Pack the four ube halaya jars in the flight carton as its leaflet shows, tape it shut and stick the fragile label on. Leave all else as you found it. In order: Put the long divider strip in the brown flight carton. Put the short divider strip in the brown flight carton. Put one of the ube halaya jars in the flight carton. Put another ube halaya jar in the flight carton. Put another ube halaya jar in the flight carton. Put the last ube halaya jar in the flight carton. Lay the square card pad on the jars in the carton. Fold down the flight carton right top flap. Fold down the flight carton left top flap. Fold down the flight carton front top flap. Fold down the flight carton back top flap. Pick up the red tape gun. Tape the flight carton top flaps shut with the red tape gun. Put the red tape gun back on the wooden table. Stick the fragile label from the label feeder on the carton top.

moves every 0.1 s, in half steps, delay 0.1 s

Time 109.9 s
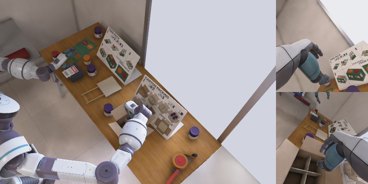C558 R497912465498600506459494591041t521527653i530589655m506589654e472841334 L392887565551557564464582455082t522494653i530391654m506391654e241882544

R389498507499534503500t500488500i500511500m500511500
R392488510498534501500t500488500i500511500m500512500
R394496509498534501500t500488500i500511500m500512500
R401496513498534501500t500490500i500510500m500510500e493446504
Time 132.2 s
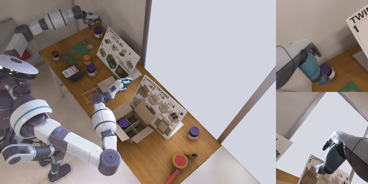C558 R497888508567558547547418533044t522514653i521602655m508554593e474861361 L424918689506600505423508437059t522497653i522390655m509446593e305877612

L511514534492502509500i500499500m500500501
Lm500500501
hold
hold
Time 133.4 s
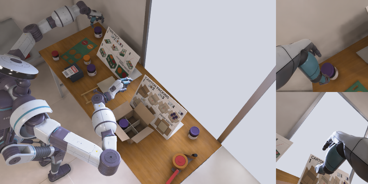C558 R497888507567558547547418533044t522514653i521602655m508554593e474861361 L426921695500600500422500437056t522494653i522390655m508446593e313875612

L503562503
L503576503
L503564503
L502552499
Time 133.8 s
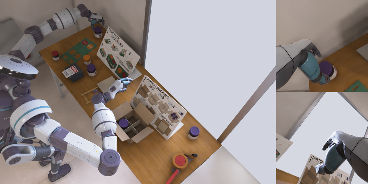C558 R497888508567558547547418533044t522514653i521602655m508554593e474861361 L427933695500600500422500437056t522494653i522390655m508446593e315881611

L499542498
L498524501
L500510500
hold
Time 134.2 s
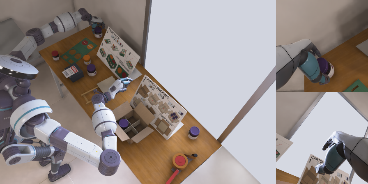C558 R497888507567558547547418533044t522514653i521602655m508554593e474861361 L427940696500600500422500437056t522494653i522390655m508446593e316883610

hold
L500500500
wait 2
L500498500
hold
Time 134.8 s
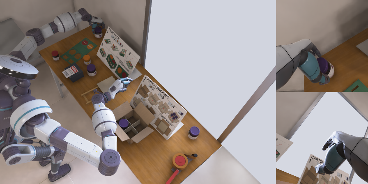C558 R497888507567558547547418533044t522514653i521602655m508554593e474861361 L427940695500600500422500437056t522494653i522390655m508446593e316883610

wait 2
Lt500497500i500501500
Lt500494500i500504500
hold
Lt500495500i500504500
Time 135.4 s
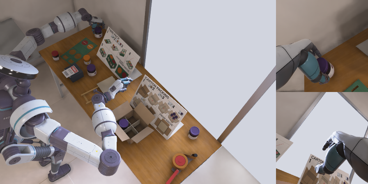C558 R497888507567558547547418533044t522514653i521602655m508554593e474861361 L427940695500600500422500437050t522490653i522393655m508446593e315883610

Lt500495500i500504500
Lt500495500i500504500
Li500504500
Lt500496500i500504500
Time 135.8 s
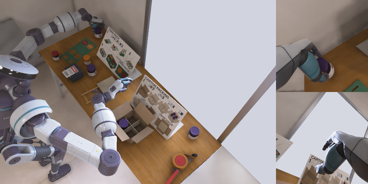C558 R497888507567558547547418533044t522514653i521602655m508554593e474861361 L427940695500600500422500437043t522485653i522397655m508446593e315883610

Li500505500
Lt500501500i500505500
Lt500495500i501505500
Lt501481498i502518498m500500496
L497500499t502468495i504529495
Lt502465493i504533493m500500496
